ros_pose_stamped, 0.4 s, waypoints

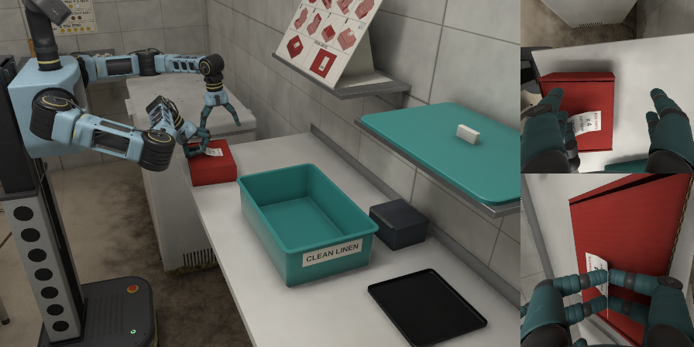R 491 -2 926, 63 -3 -78, -78 2 -63, 0, tips 19 -6 108, 19 6 108, -19 6 108, -19 -6 107. L 563 85 985, 7 0 -100, 100 -3 7, 112, tips 19 66 131, 19 -66 131, -19 -66 131, -19 66 131. Base. Camera 332 -1401 1602, 22 85 -48, 97 -26 -1
right_pose: {position: {x: 0.4908, y: -0.0021, z: 0.9262}, orientation: {x: -0.656, y: 0.677, z: -0.243, w: 0.229}}
right_gripper: {position: 0.0000}
right_thumb: {thumb_x: 0.0186, thumb_y: -0.0057, thumb_z: 0.1076}
right_index: {index_x: 0.0186, index_y: 0.0062, index_z: 0.1079}
right_middle: {middle_x: -0.0186, middle_y: 0.0056, middle_z: 0.1076}
right_ring: {ring_x: -0.0186, ring_y: -0.0063, ring_z: 0.1071}
left_pose: {position: {x: 0.5626, y: 0.0851, z: 0.9854}, orientation: {x: 0.717, y: 0.696, z: 0.024, w: 0.026}}
left_gripper: {position: 0.1117}
left_thumb: {thumb_x: 0.0186, thumb_y: 0.0660, thumb_z: 0.1309}
left_index: {index_x: 0.0186, index_y: -0.0664, index_z: 0.1310}
left_middle: {middle_x: -0.0186, middle_y: -0.0663, middle_z: 0.1308}
left_ring: {ring_x: -0.0186, ring_y: 0.0661, ring_z: 0.1307}
base: {forward: 0.0000, left: 0.0000, turn_left: 0.000}

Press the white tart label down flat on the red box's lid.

right_gripper: {position: 0.0002}
right_thumb: {thumb_x: 0.0186, thumb_y: -0.0015, thumb_z: 0.1050}
right_index: {index_x: 0.0186, index_y: 0.0025, index_z: 0.1060}
right_middle: {middle_x: -0.0186, middle_y: 0.0006, middle_z: 0.1047}
right_ring: {ring_x: -0.0186, ring_y: -0.0007, ring_z: 0.1025}
left_pose: {position: {x: 0.6105, y: 0.0342, z: 0.9644}, orientation: {x: 0.715, y: 0.694, z: 0.057, w: 0.061}}
left_index: {index_x: 0.0186, index_y: -0.0663, index_z: 0.1311}
left_middle: {middle_x: -0.0186, middle_y: -0.0662, middle_z: 0.1309}
left_ring: {ring_x: -0.0186, ring_y: 0.0661, ring_z: 0.1308}
base: {forward: 0.0000, left: -0.0001, turn_left: 0.000}
